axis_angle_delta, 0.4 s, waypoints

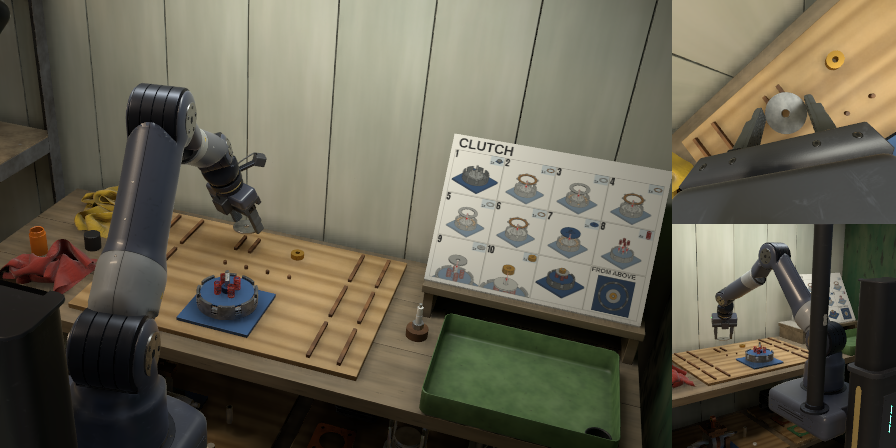R 679 49 87, 42 -18 -89, -40 -92 -1, 58. Base. Camera -720 -532 938, 84 23 -49, 29 -95 6

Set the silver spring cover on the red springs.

position: -14.7 -3.4 4.5; rotation: 0.05 0.63 -0.77 0.1; gripper: 5.4
base: 0.0 0.0 0.0
